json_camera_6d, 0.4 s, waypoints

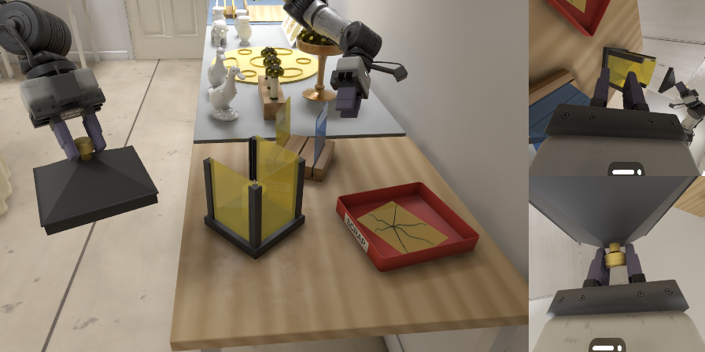R -257 -42 574, 39 92 6, 77 -35 53, 27. L 182 -148 880, -23 93 -27, -46 -35 -81, 24. Base. Camera 1376, 1 -83 -56
{"right": {"position": [-0.257, -0.042, 0.574], "rotation": [-0.510, 0.164, 0.844, 0.768, -0.355, 0.533], "gripper": 0.027}, "left": {"position": [0.182, -0.148, 0.880], "rotation": [0.854, 0.066, -0.516, -0.465, -0.350, -0.813], "gripper": 0.024}, "base": [0.000, 0.000, 0.000]}

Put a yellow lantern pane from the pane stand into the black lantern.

{"right": {"position": [-0.257, -0.043, 0.573], "rotation": [-0.510, 0.164, 0.844, 0.768, -0.355, 0.533], "gripper": 0.000}, "left": {"position": [0.141, -0.189, 0.918], "rotation": [0.547, 0.020, -0.837, -0.795, -0.300, -0.527], "gripper": 0.024}, "base": [0.000, 0.000, 0.000]}
